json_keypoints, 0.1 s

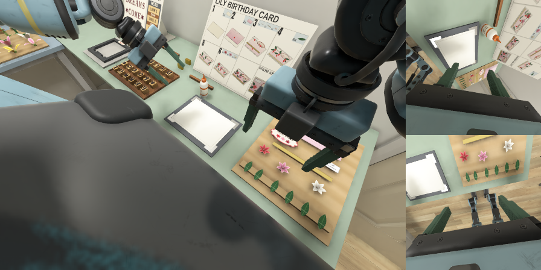R 363 39 232, 0 0 -100, 0 -100 0, 110. L 431 408 170, 37 -51 -78, 82 -22 54, 66. Base. Head 42 57. Camera 173 47 471, 40 36 -84, 67 -74 0
{"right": {"points": [363.3, 38.4, 352.2, 363.4, 103.5, 232.2, 363.3, -26.5, 232.1]}, "left": {"points": [385.8, 468.8, 262.9, 465.7, 398.5, 192.8, 395.7, 417.3, 146.7]}, "base": [0.0, 0.0, 0.000], "head": [0.732, 0.998]}

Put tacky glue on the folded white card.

{"right": {"points": [363.4, 38.5, 351.8, 363.5, 103.6, 231.9, 363.4, -26.4, 231.8]}, "left": {"points": [379.8, 469.8, 232.5, 476.9, 410.2, 175.2, 405.9, 402.3, 127.5]}, "base": [0.1, -0.1, 0.000]}
